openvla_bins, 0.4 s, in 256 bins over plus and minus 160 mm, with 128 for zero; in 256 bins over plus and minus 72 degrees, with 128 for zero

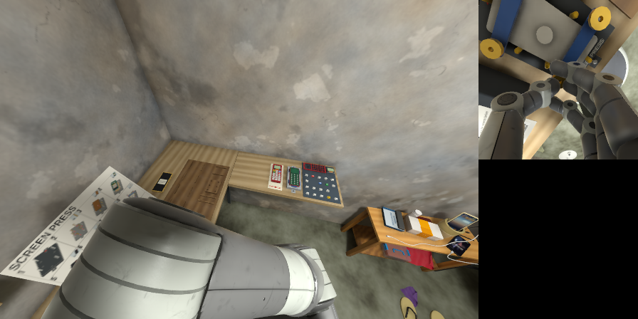R -251 367 683, 7 66 75, 97 -22 11, 3, tips 0 -9 174, 30 -3 173, 0 17 179, -30 -4 172. Base. Camera 831, 0 -67 -74

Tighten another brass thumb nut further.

128 128 128 128 175 179 0 128 128 128 128 128 128 128 128 128 128 129 128 128 128 128
